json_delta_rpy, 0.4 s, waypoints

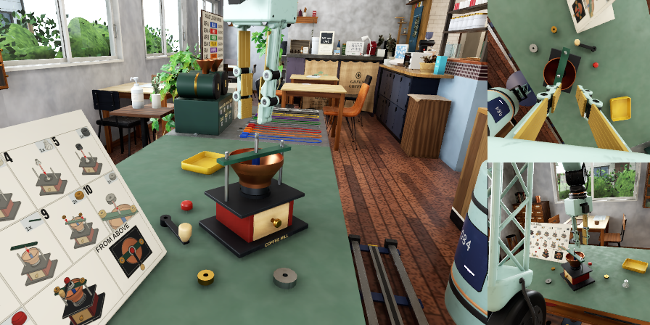R 604 -1 254, 1 -2 -100, 84 -55 2, 42. Camera 503 674 380, 17 -93 -34, -98 -19 2

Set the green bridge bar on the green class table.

{"arm": {"position": {"x": -11.8, "y": 41.4, "z": 10.2}, "rotation": {"roll": 1.0, "pitch": 0.8, "yaw": -8.1}}}
